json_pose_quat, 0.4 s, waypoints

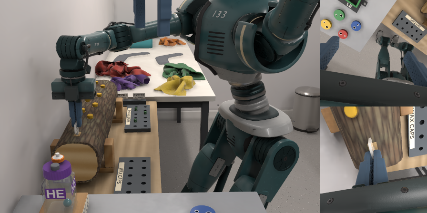R 536 36 184, 1 0 -100, -95 30 -1, 3. L 416 347 482, 0 0 -100, 6 -100 0, 110. Base. Camera 629 1012 571, -31 -89 -34, -94 33 0
{"right": {"position": [0.536, 0.036, 0.184], "rotation": [0.004, -0.591, 0.807, -0.001], "gripper": 0.003}, "left": {"position": [0.416, 0.347, 0.482], "rotation": [0.000, 1.000, 0.032, 0.002], "gripper": 0.110}, "base": [0.000, 0.000, 0.000]}

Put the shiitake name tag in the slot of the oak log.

{"right": {"position": [0.536, 0.036, 0.181], "gripper": 0.000}}
